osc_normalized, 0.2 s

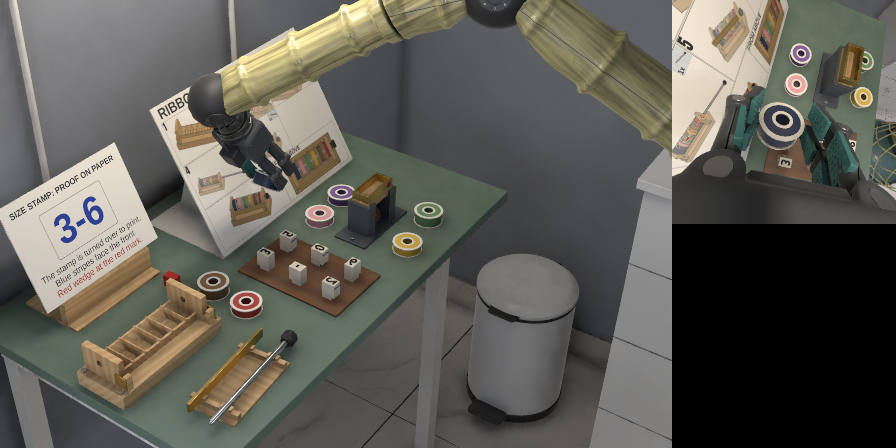R 830 -570 166, -33 -44 -84, -80 60 1, 55. Camera 754 986 1153, -2 -81 -58, -100 3 0

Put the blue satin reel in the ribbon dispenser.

[0.184, 0.249, 0.032, 0.109, -0.095, 0.003, 0.19]
